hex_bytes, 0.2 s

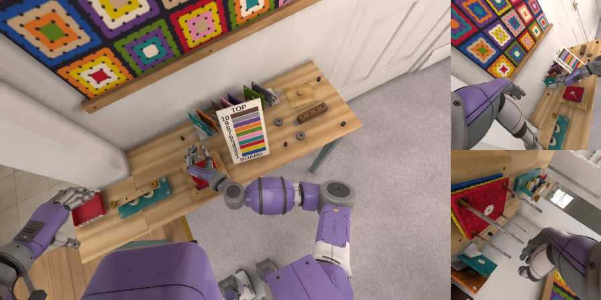R -219 762 284, -15 9 99, -98 8 -16, 11, tips 15 34 124, 24 60 126, 6 60 126, -10 40 66. L -427 520 35, -7 99 16, -18 14 -97, 96, tips 15 12 123, 21 -106 124, 4 -106 125, -13 -107 122. Base. Camera 926, -15 93 34, 99 16 0

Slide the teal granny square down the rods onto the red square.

7E580384F8DC887988E17800800800800800800800800800800800800800800800800800800000800800800800800800800800800800800800800800800
